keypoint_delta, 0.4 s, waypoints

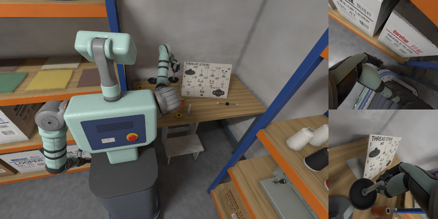R 118 635 1077, -2 100 1, 97 1 24, 1, tips 10 31 104, 21 48 106, 5 42 103. L -471 1152 569, 87 43 25, 50 -81 -32, 81, tips 13 10 103, 18 -89 104, 3 -89 105. Base. Camera 1657, 4 70 71, 100 -6 0

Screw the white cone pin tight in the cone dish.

R497500501505499504498499491t507510497i497491496m499499499 L500500500500500500500500500 B500500500
